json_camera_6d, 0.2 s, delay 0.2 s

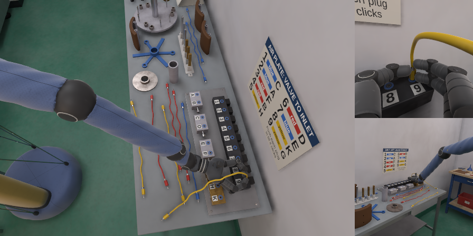R 294 263 953, 95 30 -4, -28 85 -45, 4, tips 0 -16 158, 15 7 160, -15 13 160. Base. Camera 1041, -1 -47 -88
{"arm": {"position": [0.294, 0.263, 0.953], "rotation": [0.105, -0.441, -0.891, -0.282, 0.846, -0.452], "gripper": 0.004, "thumb": [0.000, -0.016, 0.158], "index": [0.015, 0.007, 0.160], "middle": [-0.015, 0.013, 0.160]}, "base": [0.000, 0.000, 0.000]}

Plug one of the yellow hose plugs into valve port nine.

{"arm": {"position": [0.293, 0.269, 0.961], "rotation": [0.113, -0.443, -0.889, -0.283, 0.844, -0.456], "gripper": 0.000, "thumb": [0.000, -0.010, 0.156], "index": [0.015, 0.003, 0.157], "middle": [-0.015, 0.009, 0.158]}, "base": [0.000, 0.000, -0.001]}
